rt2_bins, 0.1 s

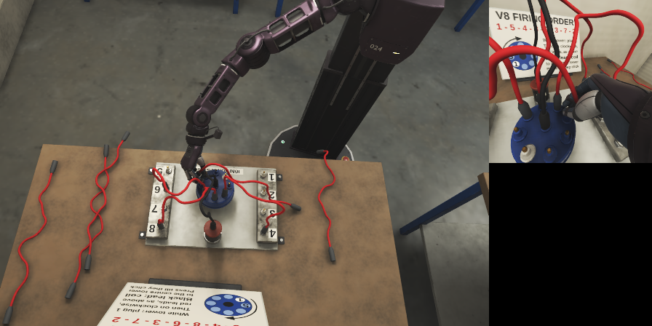R 584 -437 981, 27 50 -82, 90 -43 4, 2, tips 10 32 105, 18 43 104, 4 50 107, -8 33 56, -18 33 50. Base. Camera 1026 -263 2069, -44 -5 -90, -27 96 8

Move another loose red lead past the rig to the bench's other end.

0 128 128 128 128 128 128 255 128 128 128 128 128 128 128 128 128 128 128 128 128 128 128 128 128 128
